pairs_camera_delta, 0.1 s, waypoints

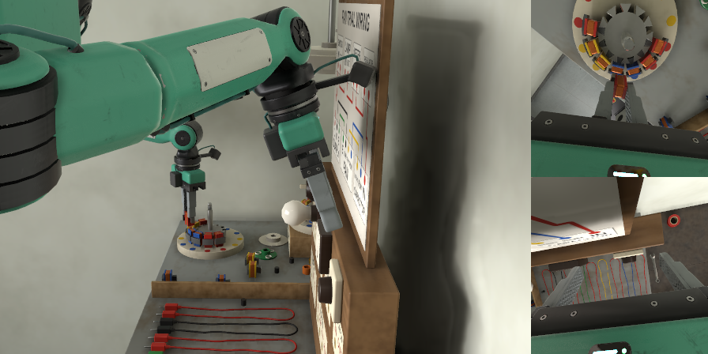R 77 32 722, 34 90 28, -1 30 -95, 110. L -203 91 1522, -1 96 29, 55 25 -80, 17. Base. Camera 653, 1 -96 -30

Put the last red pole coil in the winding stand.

R: position x=+0 y=+0 z=+0 rotation rx=+0.1 ry=-0.1 rz=+0.4 | L: position x=+13 y=-16 z=+54 rotation rx=-0.2 ry=+15.9 rz=+5.0 grip=-10 | base forward=+0 left=+0 turn_left=+0.0
